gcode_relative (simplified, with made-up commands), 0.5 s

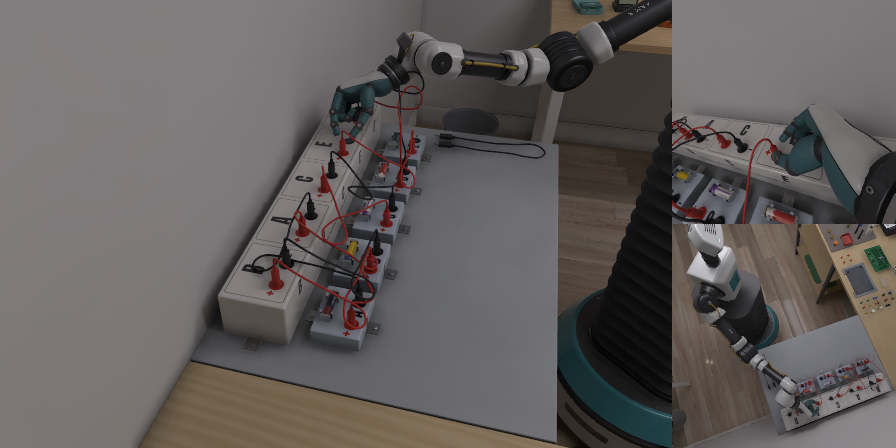R 734 -454 946, 59 44 -67, 65 -76 7, 8, tips 15 31 124, 15 63 125, 6 44 73, -10 40 64, -21 39 58. Base. Camera 1333 446 1576, -42 -66 -63, -84 55 -2

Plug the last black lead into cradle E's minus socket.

G91 G1 X-24.1 Y-17.4 Z40.0 A0.0 B0.0 C0.0 S12.7
M100 (middle) 0.2 0.0 1.2
M100 (ring) 0.0 -0.2 1.0
M100 (little) -0.9 0.2 0.4
